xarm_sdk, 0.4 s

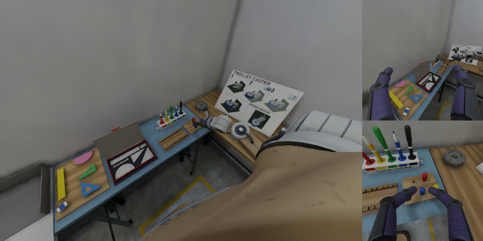R 427 -445 957, 74 -17 -65, -23 -97 0, 24, tips 0 -20 146, 0 20 147. L 329 310 1227, 62 -78 -7, -78 -62 8, 126, tips 0 75 146, 0 -74 147. Base. Head -37 46. Camera 77 -48 1500, 56 -42 -72, -60 -80 0
right.set_servo_cartesian([427.2, -445.2, 956.8, -179.6, -49.7, -13.3])
right.set_gripper_position(159)
right.move_thumb(0.0, -20.3, 145.9)
right.move_index(0.0, 19.8, 146.6)
left.set_servo_cartesian([328.6, 310.0, 1226.9, 131.1, -83.8, -2.6])
left.set_gripper_position(850)
left.move_thumb(0.0, 74.6, 146.0)
left.move_index(0.0, -74.1, 146.5)
base.move(0.0, 0.0, 0.0)
head.move(-36.7, 45.9)

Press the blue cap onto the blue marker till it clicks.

right.set_servo_cartesian([428.9, -447.1, 943.3, -180.3, -49.5, -13.6])
right.set_gripper_position(161)
right.move_thumb(0.0, -20.7, 145.9)
right.move_index(0.0, 20.0, 146.6)
left.set_servo_cartesian([328.8, 309.9, 1226.8, 131.8, -83.9, -3.3])
base.move(0.2, 0.0, 0.0)
head.move(-36.7, 45.8)
